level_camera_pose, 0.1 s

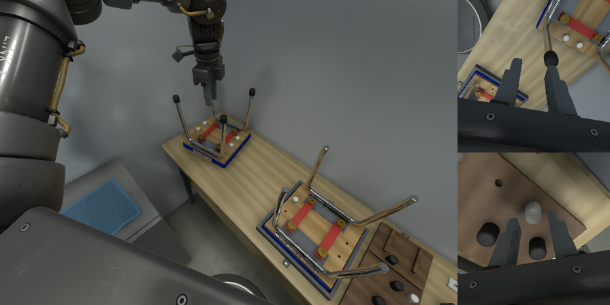R 489 693 -56, 0 100 0, 10 0 -100, 34. L -58 343 525, 1 100 0, 34 0 94, 29. Base. Camera 754, 0 76 65, 100 0 0
R622673236500600500510500400034 L486586381501600500534500594029 B500500500

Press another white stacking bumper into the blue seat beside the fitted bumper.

R622678236501600500510500400034
